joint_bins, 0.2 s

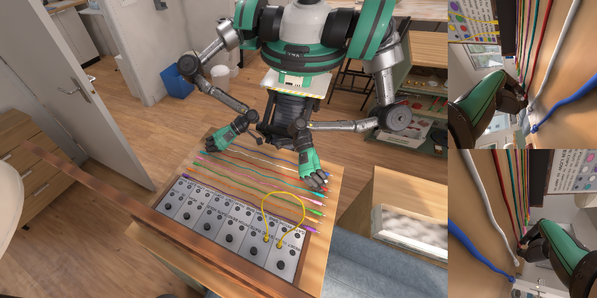R joints 64 39 -103 114 6 -112 65, 412 -221 11, 5 -77 -64, 100 -1 9, 0, tips 12 36 125, 16 57 127, 7 44 73, -10 40 65, -21 39 59. L joints 21 34 -57 116 -29 -103 32, 415 221 11, 8 76 -64, -100 3 -9, 0, tips 13 -36 124, 16 -57 126, 7 -43 72, -10 -40 64, -21 -39 57. Torso joints 337. Base. Camera 877 145 635, -57 -37 -73, -46 88 -8

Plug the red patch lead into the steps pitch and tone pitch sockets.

128 128 128 128 128 128 128 1 128 130 127 128 125 127 128 128 128 128 128 127 128 128 128 128 128 128 128 128 128 128 0 128 128 128 128 129 128 128 128 126 128 128 126 128 128 127 128 128 128 128
